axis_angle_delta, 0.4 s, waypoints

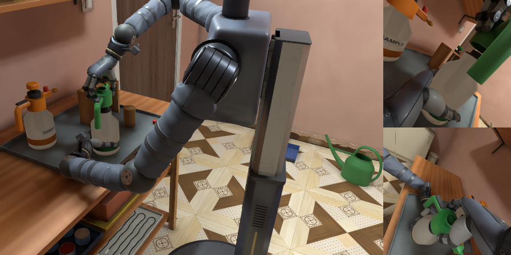R 480 -57 1050, 0 0 -100, 63 78 0, 57, tips 15 12 124, 24 83 125, 6 84 125, -10 42 56, -22 41 51. L 471 -61 876, -55 -81 -21, -80 58 -15, 95, tips 15 3 125, 21 -111 119, 4 -102 126, -12 -102 123, -28 -105 101. Base. Camera -32 962 1558, 16 -86 -49, -97 -21 6

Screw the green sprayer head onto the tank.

right position: -0.1 -0.1 -0.9; rotation: 0.50 0.54 0.68 1.0; gripper: 4.2; thumb: 0.3 4.1 -1.2; index: -0.2 -2.1 -0.4; middle: 0.0 -2.1 -0.6; ring: 0.0 0.0 0.0; little: 0.0 0.0 0.0
left position: 0.0 0.0 -0.2; rotation: 0.99 0.09 0.07 0.2; gripper: 8.0; thumb: -0.2 -3.4 0.1; index: 0.0 0.8 0.3; middle: 0.0 2.5 -0.1; ring: 0.0 0.5 0.1; little: 0.0 0.0 0.0
base: 0.0 0.0 0.0
